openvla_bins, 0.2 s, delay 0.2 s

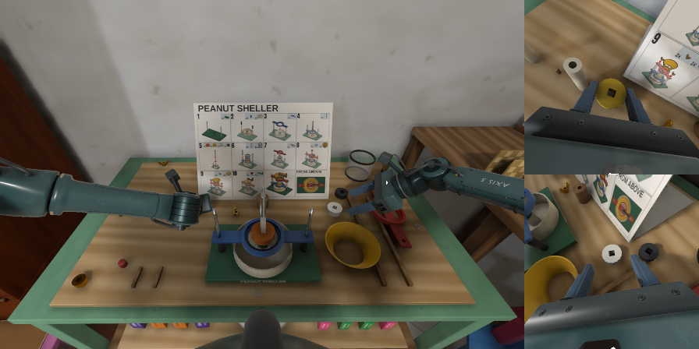R 262 78 649, -66 38 65, 36 -60 71, 67. L -208 93 667, -23 11 97, 95 -20 25, 49. Base. Head 0 40. Camera 549, 0 -77 -64

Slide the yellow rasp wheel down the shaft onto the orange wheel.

128 128 128 128 128 128 154 145 106 107 128 130 130 108 128 128 128 128 128
